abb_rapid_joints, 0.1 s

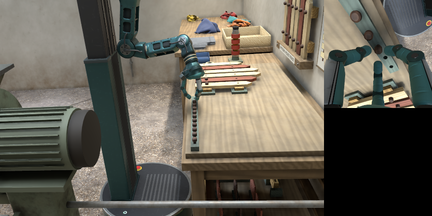R joints 7 -18 118 -32 -75 -126, 305 -82 850, 0 0 -100, -51 86 0, 28, tips 0 -23 153, 19 11 153, -19 11 152. Torso joints 772. Base. Camera 347 -1400 1401, -13 90 -42, 99 11 -9
MoveAbsJ [6.7,-18.2,117.9,-31.6,-75.3,-126.0], vmax, fine, tool0;
g_MoveTo 27.8;
Set_thumb [0.0,-22.9,152.6];
Set_index [18.9,10.9,152.6];
Set_middle [-19.0,11.0,152.4];
Set_torso [772.1];
Set_base [0.0,0.0,0.0];

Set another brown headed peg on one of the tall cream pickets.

MoveAbsJ [5.9,-18.5,114.4,-33.1,-72.1,-123.1], vmax, fine, tool0;
g_MoveTo 28.1;
Set_thumb [0.0,-22.6,152.5];
Set_index [18.6,10.6,152.6];
Set_middle [-18.7,10.5,152.0];
